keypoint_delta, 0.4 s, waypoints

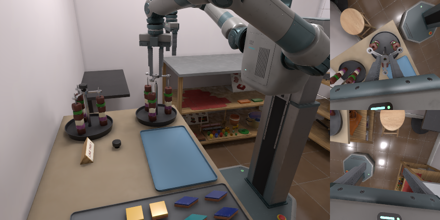R 36 260 1332, 0 100 0, -25 0 97, 128. L -38 276 926, 0 100 0, 99 0 -14, 29. Base. Camera 496, 0 44 90, 100 -1 0

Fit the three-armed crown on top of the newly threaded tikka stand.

L500506500494499501506499499 B500500500
